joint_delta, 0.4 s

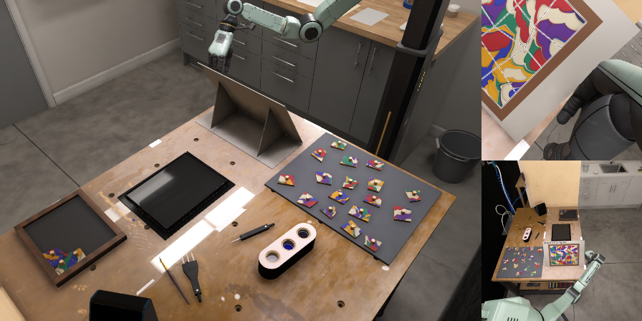R joints -40 40 74 31 -91 -51, 515 516 145, 1 0 -100, -14 99 0, 17, tips 19 31 149, 20 81 150, 8 53 89, -13 48 80. Torso joints 705. Base. Camera -397 1662 1027, 42 -59 -69, -81 -58 0

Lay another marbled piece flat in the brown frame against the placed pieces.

R500499502500499501501t500500500i500500500m500500500r500500500 B492500502
